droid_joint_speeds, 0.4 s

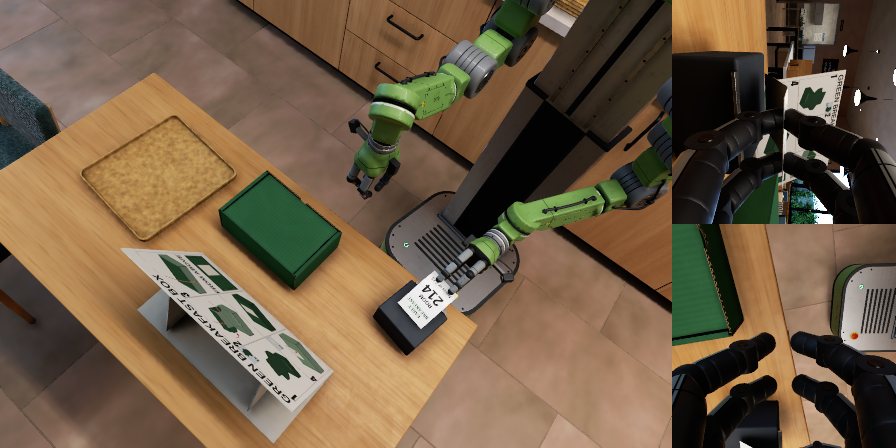R joints -7 -9 89 34 116 152 -58, 516 -146 205, 0 0 -100, -100 -1 0, 10, tips 18 -13 146, 18 13 146, -18 13 147, -18 -14 146. L joints -24 -32 12 104 81 28 87, 499 124 117, 100 0 -9, 9 0 100, 0, tips 18 4 145, 18 -5 146, -18 -5 145, -18 5 145. Torso joints 737. Base. Camera 1028 179 1084, -39 -29 -88, -76 64 12

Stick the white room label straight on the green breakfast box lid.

[0.00, 0.00, 0.00, 0.00, 0.00, 0.00, 0.00, 0.92, 0.000, 0.000, 0.000, 0.000, 0.000, 0.000, 0.000, 0.000, 0.000, 0.000, 0.000, 0.000, -0.62, -0.25, 0.38, 0.19, 0.45, 0.79, -0.88, 1.00, 0.000, 0.000, 0.000, 0.000, 0.000, 0.000, 0.000, 0.000, 0.000, 0.000, 0.000, 0.000, 0.000, 0.000, 0.000, 0.000]
